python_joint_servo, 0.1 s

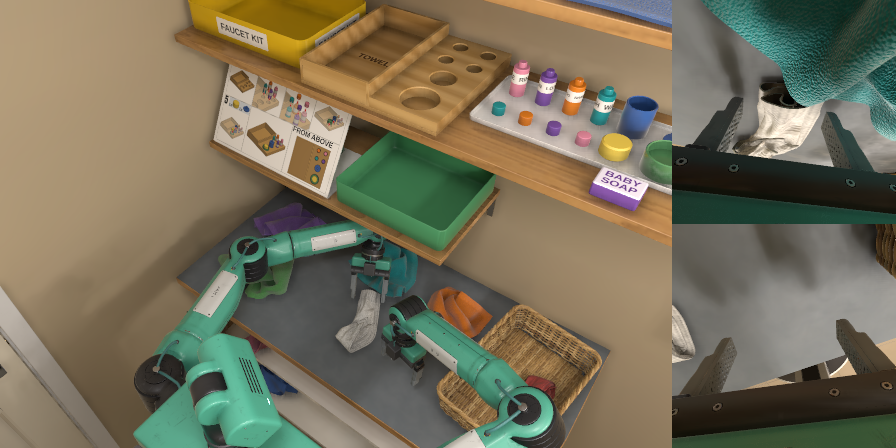R joints 118 30 -115 110 -66 74 -95, 506 -98 82, -7 2 -100, -25 -97 0, 100. L joints 89 19 -95 54 -59 101 -119, 675 121 21, -48 -24 -85, 43 -90 1, 79. Torso joints 491. Base. Camera -155 -465 1362, 54 45 -71, 61 -79 -4
right.servo_j([2.059, 0.525, -2.001, 1.922, -1.148, 1.288, -1.659])
right.gripper.move(0.100)
left.servo_j([1.561, 0.334, -1.650, 0.936, -1.037, 1.771, -2.071])
left.gripper.move(0.079)
torso.move(0.491)
base.move(0.000, 0.000, 0.000)

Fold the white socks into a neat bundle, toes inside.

left.servo_j([1.553, 0.335, -1.651, 0.936, -1.040, 1.761, -2.066])
